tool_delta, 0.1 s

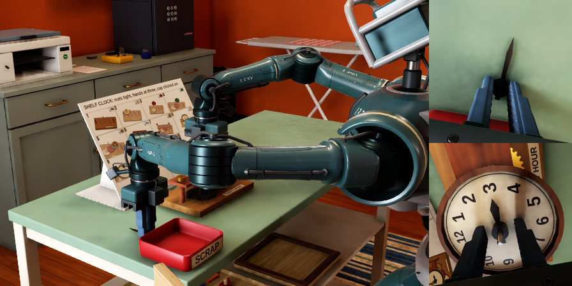R -24 508 1423, 0 100 0, 81 0 -58, 33. L -162 590 1188, 0 100 0, 59 0 81, 18. Base. Camera 604, 0 30 95, 100 0 0

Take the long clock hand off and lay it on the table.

R500500500500500500467 L500500502500500500515 B500500500
